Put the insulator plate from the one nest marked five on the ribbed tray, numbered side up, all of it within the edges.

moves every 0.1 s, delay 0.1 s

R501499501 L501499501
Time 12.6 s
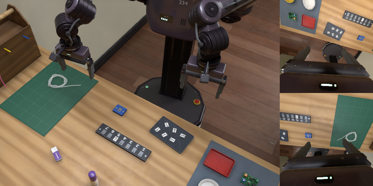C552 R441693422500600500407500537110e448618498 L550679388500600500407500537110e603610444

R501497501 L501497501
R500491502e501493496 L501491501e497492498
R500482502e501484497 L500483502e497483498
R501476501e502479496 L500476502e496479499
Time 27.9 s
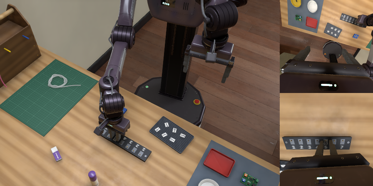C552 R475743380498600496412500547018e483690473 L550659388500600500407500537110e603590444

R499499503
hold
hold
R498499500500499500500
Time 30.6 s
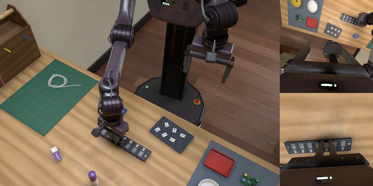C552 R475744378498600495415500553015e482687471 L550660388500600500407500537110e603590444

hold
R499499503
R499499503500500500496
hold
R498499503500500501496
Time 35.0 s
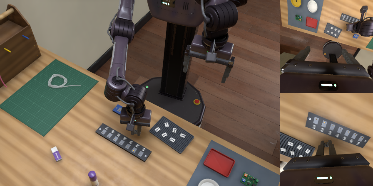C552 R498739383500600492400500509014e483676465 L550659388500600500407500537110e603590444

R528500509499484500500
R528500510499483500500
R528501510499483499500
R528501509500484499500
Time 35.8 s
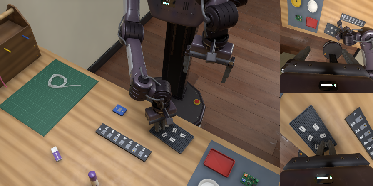C552 R522742389504600491407500462014e492680466 L550659388500600500407500537110e603590444

R508501504500495499500
R504500503500497499500
hold
hold
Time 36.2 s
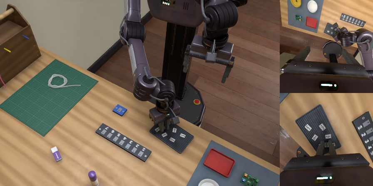C552 R525742390505599491410500456014e493681467 L550659388500600500407500537110e603590444

hold
Re497493496
hold
Re497490495
R501500501
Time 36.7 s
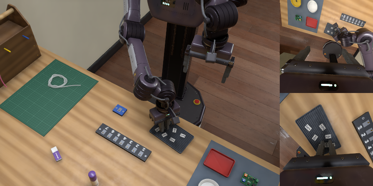C552 R525742390505599491410500456014e492679466 L550660388500600500407500537110e602590444

R502502499
R503503499
R502503500
R501502502
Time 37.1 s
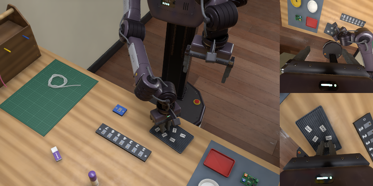C552 R526743389505599491410500456014e493677465 L550659388500600500407500537110e602590444

R500501503
R499500502
R499500502
hold
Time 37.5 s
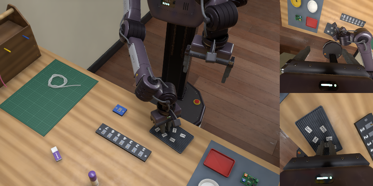C552 R526744389505599491410500456014e493678465 L550659388500600500407500537110e602590444

hold
R500499502500500500510
R500499502500500500505
hold
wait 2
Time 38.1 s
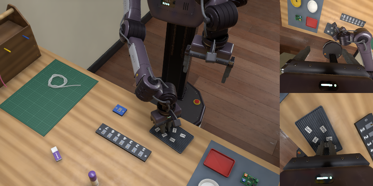C552 R526744388505599491410500456014e493677465 L550659388500600500407500537110e602590444

hold
R499497502
R499493502
R499492502
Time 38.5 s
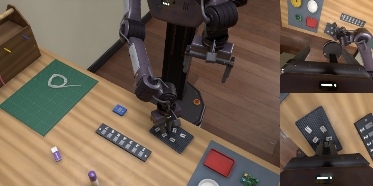C552 R526744388505599491410500456019e493677465 L550659388500600500407500537110e602590444

Re499487495
R500498502e498483494
Re499483494
Re500485495
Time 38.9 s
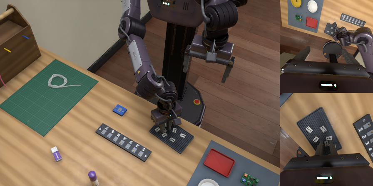C552 R527743388505599491410500456019e492673463 L550659388500600500407500537110e603590444

Re501484495
Re502483495
Re503486496
Re503487497
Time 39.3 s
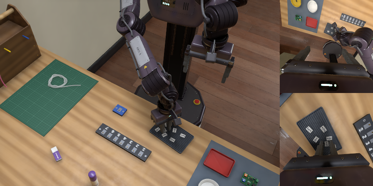C552 R526743388505599491410500456019e492667461 L550659388500600500407500537110e602590444

Re503486497
Re502487498
Re503488498
Re504488498
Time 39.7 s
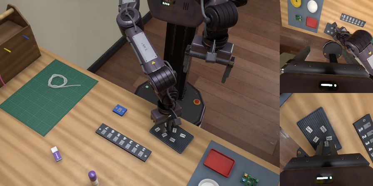C552 R526743388505599491410500456019e491662460 L550659388500600500407500537110e602590444

Re503488499
Re503488499
Re503487499
Re503487500
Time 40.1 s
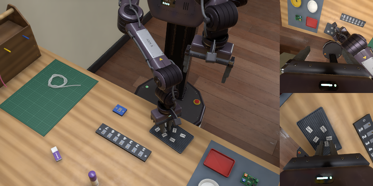C552 R526743388505599491410500456019e491657459 L550659388500600500407500537110e603590444

Re504486499
Re505486499
Re505486500
R499497502499500500507e503484500
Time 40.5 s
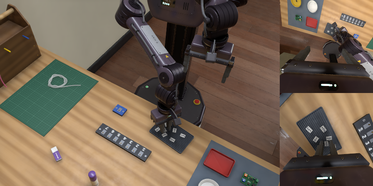C552 R526743389505599491410500456019e491650459 L550659388500600500407500537110e602590444

R499485502e500482500
R499472502
R500478502e501486501
R499491502e505490501
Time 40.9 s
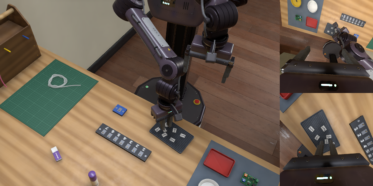C552 R526735388505599490410500456024e490641459 L550659388500600500407500537110e603590444

Re508491501
R499498502500500500509e508491501
R500488502e504489502
R500475502e502485503
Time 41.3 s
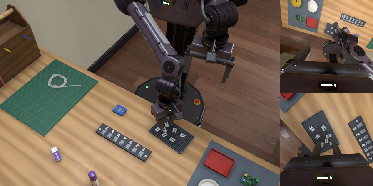C552 R526734389504599491410500456035e492636459 L550659388500600500407500537110e603590444

R499477502e501486503
hold
hold
hold
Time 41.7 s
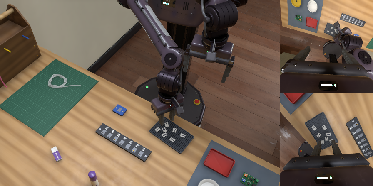C552 R526727389505599490410500456035e491630461 L550659388500600500407500537110e602590444

hold
hold
hold
hold
hold
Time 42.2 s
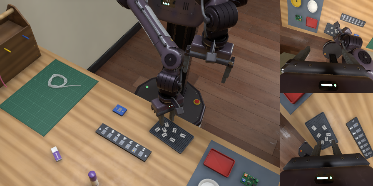C552 R526727389505599490410500456035e491630461 L550659388500600500407500537110e602590444

hold
hold
hold
hold
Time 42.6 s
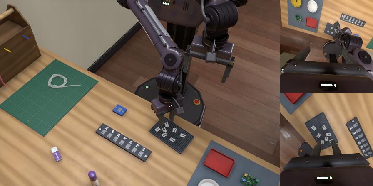C552 R526727389505599490410500456035e491630461 L550659388500600500407500537110e602590444

hold
hold
hold
hold
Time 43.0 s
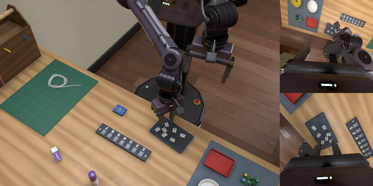C552 R526727389505599490410500456035e491630461 L550659388500600500407500537110e602590444

done
